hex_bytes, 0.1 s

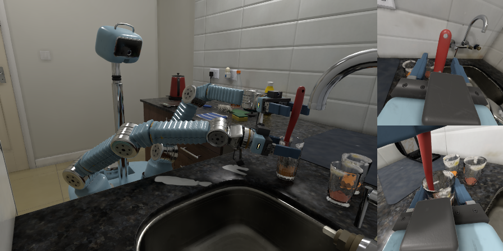R 315 244 607, 98 17 -12, -12 0 -99, 65. L 313 127 610, 31 -2 -95, -95 0 -31, 60. Camera 340, 1 28 96, 100 -2 0

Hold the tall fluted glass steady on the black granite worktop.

8008008008008008006A18147FD77A7E37FD7FA33C
